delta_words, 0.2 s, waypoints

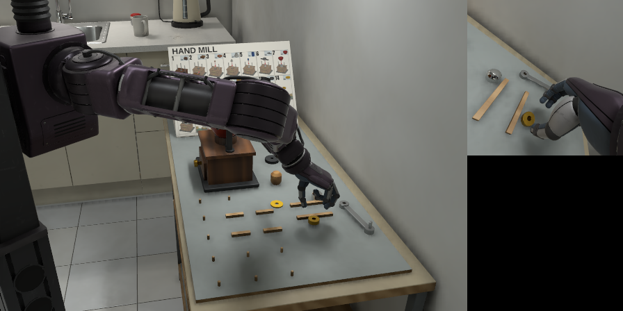R 187 589 889, -1 100 0, 100 1 2, 37, tips 12 15 105, 20 64 105, 5 64 105, -8 34 56, -18 33 50. Base. Camera 656, 0 46 89, 100 0 0

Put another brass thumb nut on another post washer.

R down 21 tipaway 0t500500500i500499500r500500499l500500500 B500500500
